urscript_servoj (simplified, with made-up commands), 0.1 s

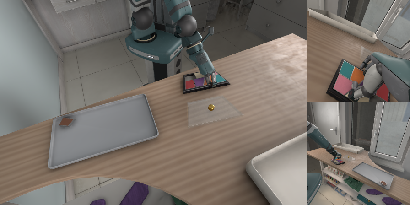R joints -68 8 131 1 28, 210 459 15, -22 22 -95, 69 72 0, 31, tips 16 15 107, 16 79 108, 6 44 70. Torso joints 491. Base. Camera 735 601 530, -46 -42 -78, -58 81 -9
servoj([-1.1942, 0.1391, 2.2798, 0.0114, 0.4919])
rq_move(174)
set_thumb([0.016, 0.015, 0.107])
set_index([0.016, 0.079, 0.108])
set_middle([0.006, 0.044, 0.070])
set_torso([0.491])
set_base([0.000, 0.000, 0.0000])

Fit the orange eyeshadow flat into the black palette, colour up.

servoj([-1.1881, 0.1277, 2.2823, 0.0200, 0.4938])
rq_move(167)
set_thumb([0.016, 0.011, 0.113])
set_index([0.015, 0.083, 0.115])
set_middle([0.006, 0.044, 0.071])
set_base([0.000, 0.000, 0.0003])
